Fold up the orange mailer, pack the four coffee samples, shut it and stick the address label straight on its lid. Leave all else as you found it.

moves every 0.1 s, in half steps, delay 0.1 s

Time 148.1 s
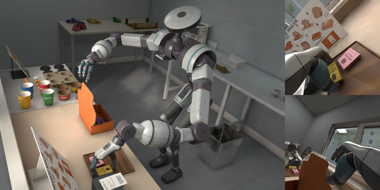C529 R423689636496560420477422442060t521518653i530598654m506599655e461669803 L476752498507599486588500548076t522492653i530395654m506395655e603718549

Lt500498500i500501500m500501500
Lt500493500i500502500m500503500
Lt500489500i500504500m500504500
Lt500489500i500505500
L500498500i500507500m500504499
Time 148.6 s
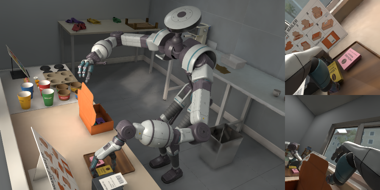C529 R423689636496560420477422442060t521518653i530598654m506599655e461669803 L476752498507599486588500548074t521491653i530396654m506396655e603718549

L500492500t501490500m500505499
L499476502500502500500
L499456504
L502446520500508500500
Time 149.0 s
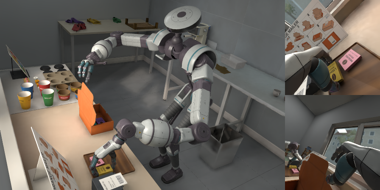C529 R423689636496560420477422442060t521518653i530598654m506599655e461669803 L476749498507599486588500547073t522490653i530397654m506396654e603718548

L503446542500516500500
L502456565498526499500
L504468585497532500500
L504478598499538502500
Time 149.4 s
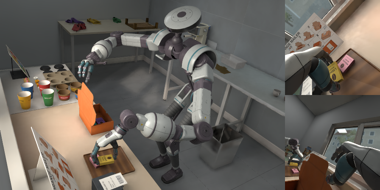C529 R423689636496560420477422442060t521518653i530598654m506599655e461669803 L476738508505599484594501535073t522490653i530397654m506396654e605715546

L505482602500538500500
L505480602500538500500e524494494
L504480603499540502500
L504480600499540502500
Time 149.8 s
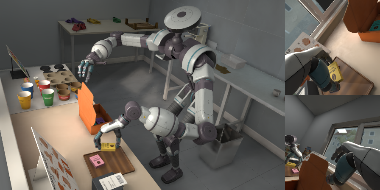C529 R423689636496560420477422442060t521518653i530598654m506599655e461669803 L477734529500598481600502508073t522490653i530397654m506396654e611715546

L505480602498540499500
L505480602498540499500
L504480603500540500500
L498482601500538500500
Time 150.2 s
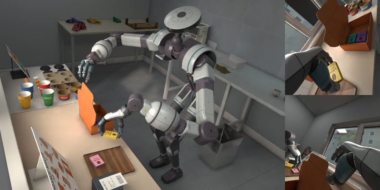C529 R423689636496560420477422442060t521518653i530598654m506599655e461669803 L478730550494598479598502480073t522490653i530397654m506396654e612714545

L490486599500538500500
L473490593500540500500
L456498586500540500500
L443502583500540500500
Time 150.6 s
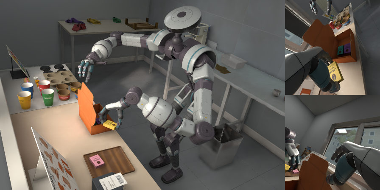C529 R423689636496560420477422442060t521518653i530598654m506599655e461669803 L476727568489597480590502456073t522490653i530397654m506396654e607715546

L437504580499538502500
L435504579499538502500
L435506579499538502500
L437504577497538500500
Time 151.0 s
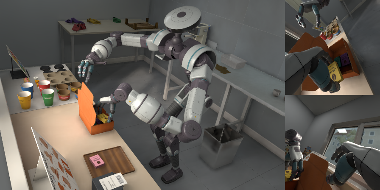C529 R423689636496561420477422442060t521518653i530598654m506599655e461669803 L463728585483597483574501433073t522490653i530397654m506396654e590717550

L439504574497536500500
L450504562499530502500
L465504544499522502500
L481500523500512500500
